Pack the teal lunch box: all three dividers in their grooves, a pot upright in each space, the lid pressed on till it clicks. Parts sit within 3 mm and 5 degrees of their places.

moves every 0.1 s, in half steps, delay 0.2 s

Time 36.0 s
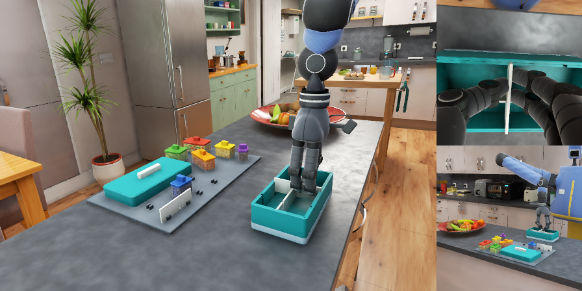C520 R548576392495600496446494416000t500490676i515510678m485510678e607441476

R499508496
R499506496
R501504498
hold
hold
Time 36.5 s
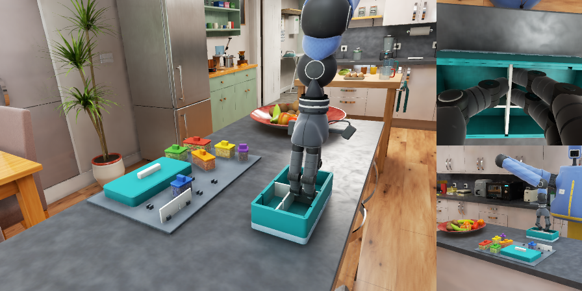C520 R548579392495600496446494416000t500490676i515510678m485510678e606443476

R499498496
R499496496
R499492496
R500492498
R500492498
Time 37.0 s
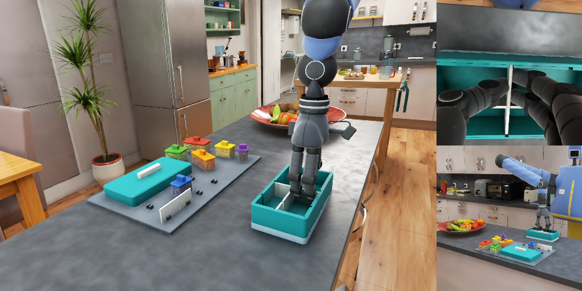C520 R548578392495600496446494416000t500490676i515510678m485510678e606443476

hold
hold
hold
R501498496500500498500
R505500495
R507502494500500498500
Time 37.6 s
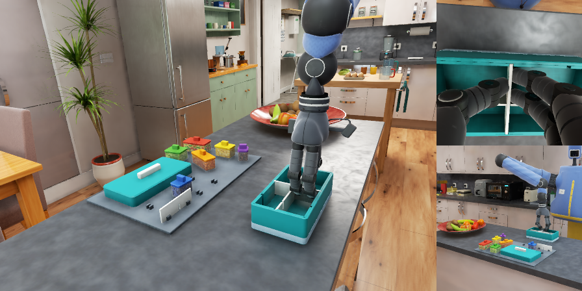C520 R548577393495600496446494416000t500490676i515510678m485510678e606443476

R505504495
R503506495
R503506495
R503506495
hold
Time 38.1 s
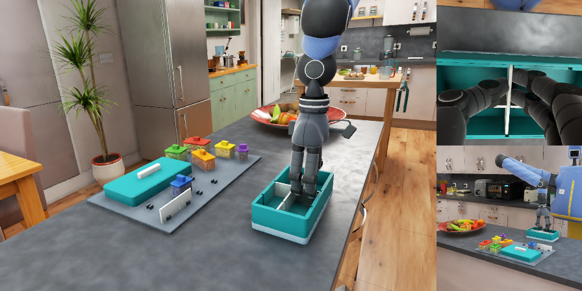C520 R548578392496600495446494416000t500490676i515510678m485510678e606443476

hold
R500498498
hold
hold
hold
hold
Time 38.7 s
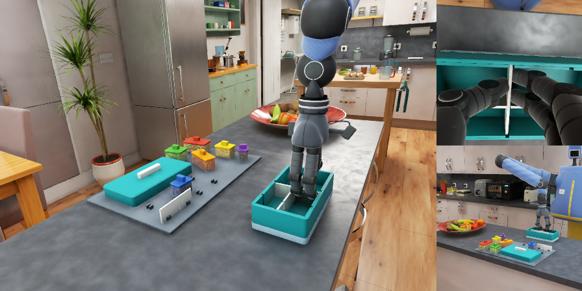C520 R548579392497600495446494416000t500490676i515510678m485510678e606444476

Rt500516493i500487494m500486494
Rt500505498i500496498m500496498
Rt500499500i500501500m500501500
Rt500498500i500502500m500502500
Rt500497500i500503500m500503500
Rt500496500i500504500m500504500
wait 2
Rt500498500
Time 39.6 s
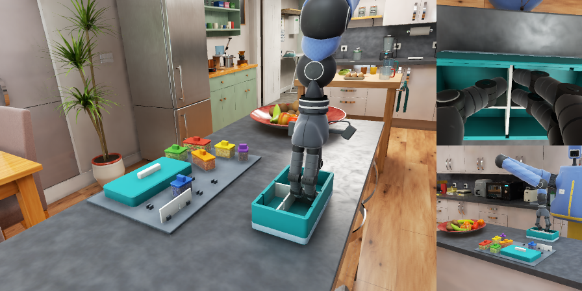C520 R548579392497600495446494416007t500485676i515514678m485514678e606444476

Ri500501500m500501500
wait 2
R501496496t500499500i500501500m500501500
R501490496t500496500i500503500m500503500
R500480494
R500460494
R497444497500498500500
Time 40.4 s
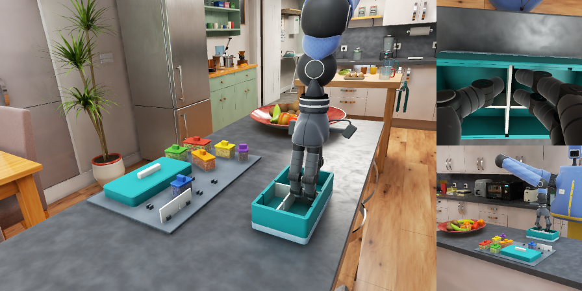C520 R549578392497600495446494416015t500480676i515518678m485518678e606443476

R489440497500494500500e520458491
R476444496502486500500
R448456497501470498500
R419466496501454498500
R392476496502440500500e445478454
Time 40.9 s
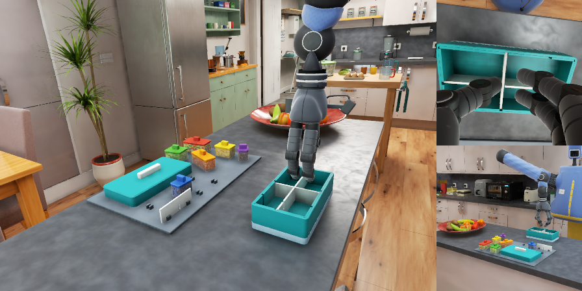C520 R545564392497600495452494412018t500479676i515519678m485519678e610434474

R379482495502432500500
R375488494504428499500
R371494495504426501500
R371498495503426503500e421490423
R373504496503428503500e424492418
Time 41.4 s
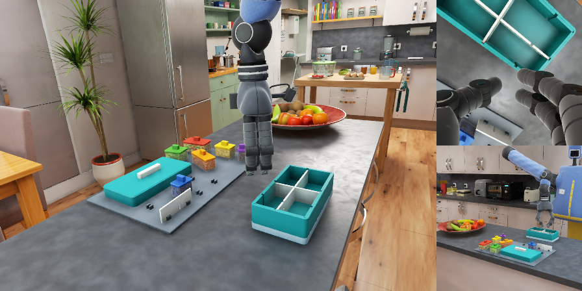C520 R516560391502600496508496400018t500479676i515519678m485519678e594429460

R375508496503428503500e423498414
R379516495503430505500e425506416
R392520498503438505500
R409524498503448505500
R432526498503460503500
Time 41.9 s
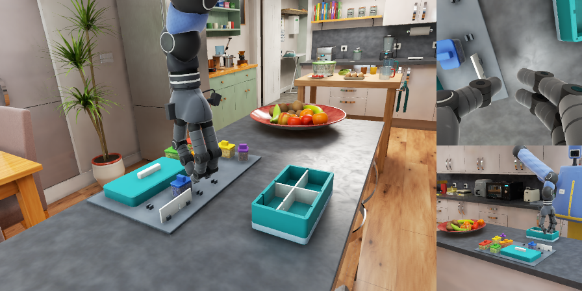C520 R483563390502600498567497425018t500479676i515519678m485519678e574427437

R452528498501470504500
R475526498501484504500
R489520499501492504500
hold
R502500500
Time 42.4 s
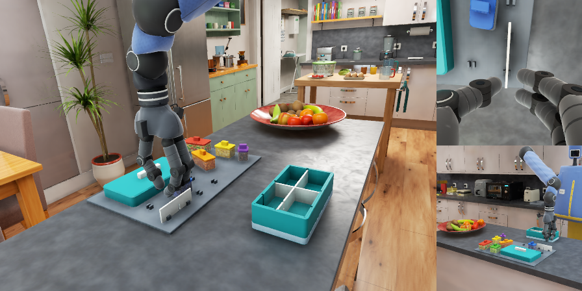C520 R469570389501600500585499447018t500479676i515519678m485519678e563432425

hold
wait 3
R504498499
hold
R504498499
hold
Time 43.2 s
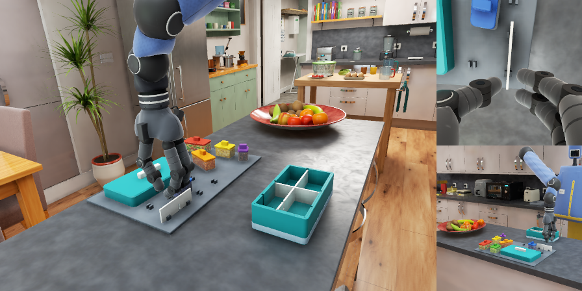C520 R469571389500600500585500448018t500479676i515519678m485519678e563433425

hold
hold
R500506500
R500516502500502500500
R501530504e489538513
R501540504e487554524
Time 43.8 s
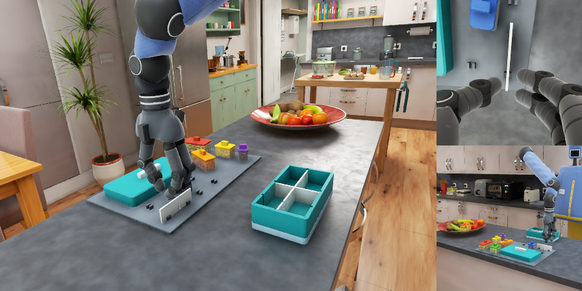C520 R469572390500600500585500447018t500479676i515519678m485519678e563433426

R500540502e488550519
R500532500
R501520498
R501510496
R501504498
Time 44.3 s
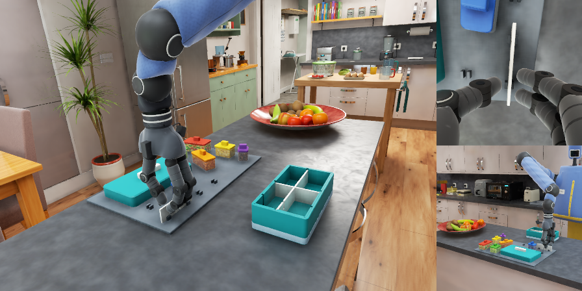C520 R469581390501600500585499447018t500479676i515519678m485519678e560442429

hold
hold
hold
Rt500505500i500495500m500495500
hold
Ri500495500m500495500
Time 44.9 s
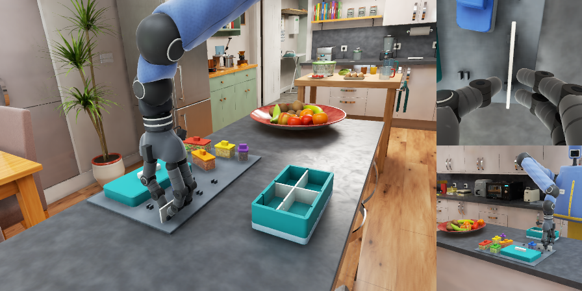C520 R469582390500600500585499447018t500479676i515519678m485519678e560443429

Rt500505500i500495500m500495500
Ri500495500m500495500
Rt500504500i500495500m500495500
Rt500505500i500495500m500495500
Rt500504498i500497498m500497498
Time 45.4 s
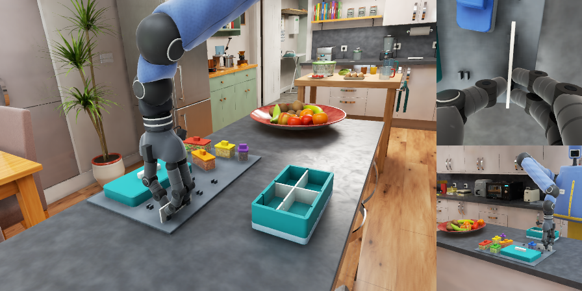C520 R469582390500600500585500447003t500486676i515512678m485512678e560443429

Rt500513493i500490495m500490495
Rt500521488i500483491m500484491
R501492498t500523488i500482491m500482491
R501482498
R500462498m500483492
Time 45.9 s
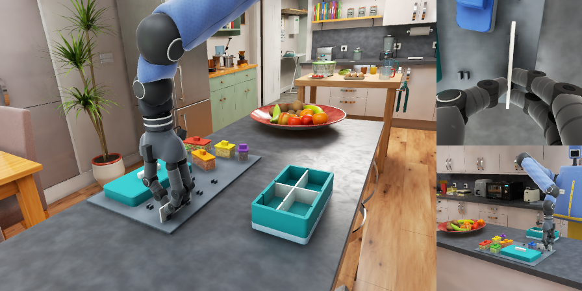C520 R469582390500600500585499447000t500489675i515510677m485509677e560443429

R501442498t500521489
R501438498
R501450498
R501470498
hold
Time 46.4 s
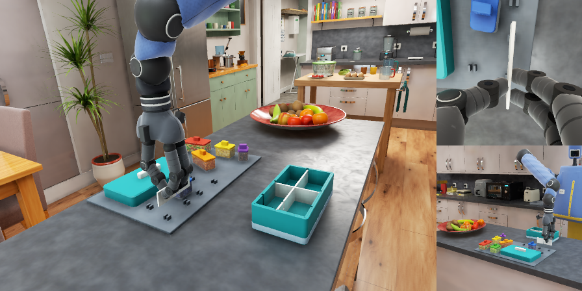C520 R469571390500600500585500447000t500489675i515509677m485509677e563437429

hold
R501498496
hold
hold
R505488497500498502500
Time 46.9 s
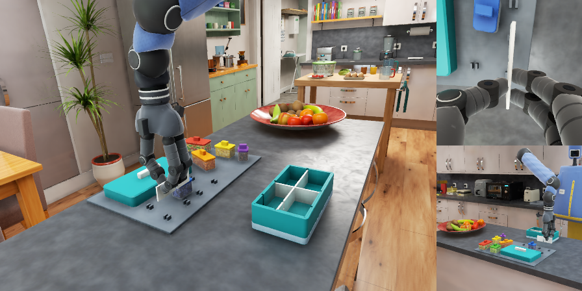C520 R469569390500600500585500447000t500489675i515509677m485509677e564435429

R512478497500494500500
R531470492502482500500
R554466486501466498500
R582466482501448498500e541440506
R601470477501436498500e549432506
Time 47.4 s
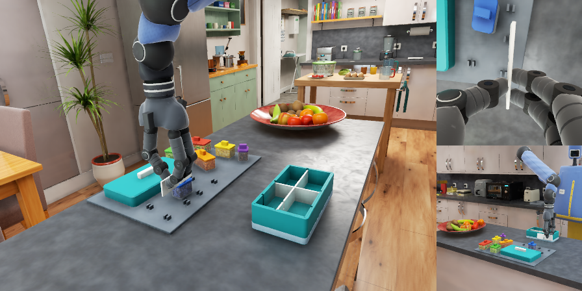C520 R474565389500600501589500455000t500489675i515509677m485509677e566431429

R613478474501428496500e551434506
R615484473501426496500e550438504
R615492473503426495500
R616496471503424495500
R615500472503424495500
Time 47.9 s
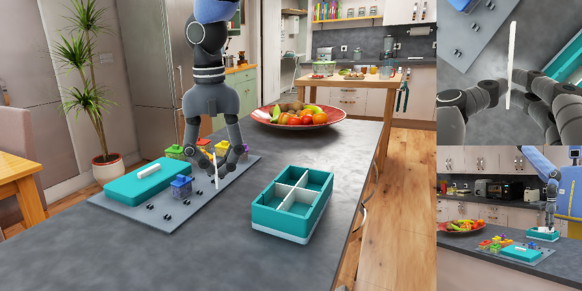C520 R501559384501600503599499514000t500489675i515509677m485509677e579413431

R611504473501428498500
R603510474501436498500e530468497
R589514478501444498500
R568520483501454498500
R550522487501466498500
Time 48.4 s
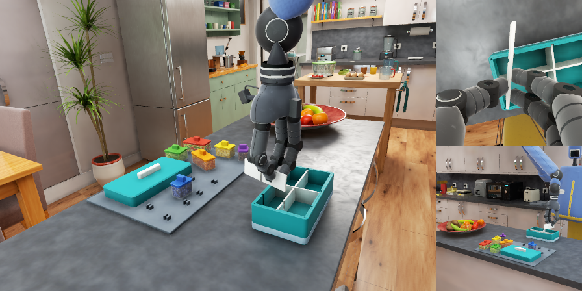C520 R529560378499600506571496570000t500489675i515509677m485509677e590401430

R531522490501480498500
R513516495
R503508495500498500500
hold
hold
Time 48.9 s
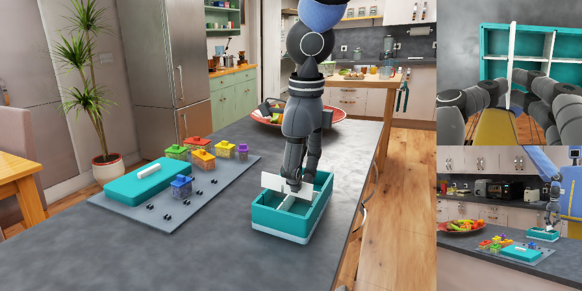C520 R539566377498600507555495584000t500489675i515509677m485509677e590400430

R501498498
hold
R500504498
R499508496501498498500
R501510496
R501508496
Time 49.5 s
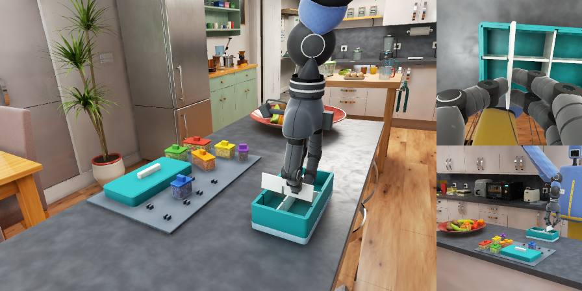C520 R539566377498600507554495584000t500489675i515509677m485509677e590401430

R501508498
R501506498
R500506498
R499504496
R501502496
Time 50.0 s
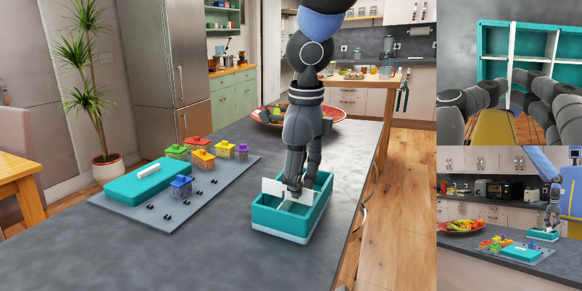C520 R539569377499600507554494584000t500489675i515509677m485509677e588403430

R501502496500500498500e500502500
R501502498497500495500e500506506
R498504499494500493500
R498506499497500495500
R498510499497500497500
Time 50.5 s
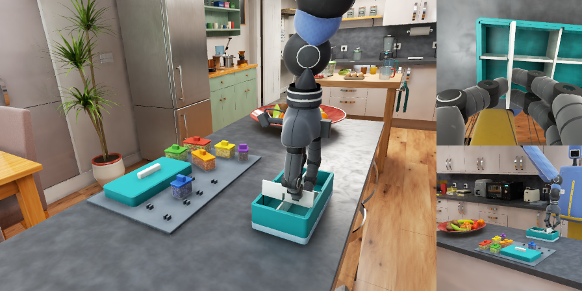C520 R539570376501600506553494584000t500489675i515509677m485509677e587404429

R500510498500500498500
R501510498
R501510496
R499510496
R500510498
